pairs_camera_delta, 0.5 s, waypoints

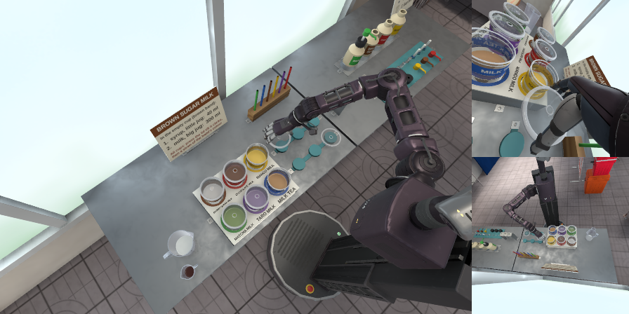R 180 -79 1128, -1 38 93, -97 22 -10, 81, tips 8 -16 101, 21 91 103, 2 91 102, -14 85 101, -24 96 79. Base. Camera 1186, 2 -38 -93

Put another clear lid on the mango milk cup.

position x=-84 y=+56 z=-42 rotation rx=-0.6 ry=+4.7 rz=+12.2 grip=-1 thumb thumb_x=-1 thumb_y=+11 thumb_z=+3 index index_x=+1 index_y=-4 index_z=+1 middle middle_x=+0 middle_y=-2 middle_z=+0 ring ring_x=+0 ring_y=-4 ring_z=+1 little little_x=+0 little_y=+0 little_z=+0 | base forward=+0 left=+0 turn_left=+0.0
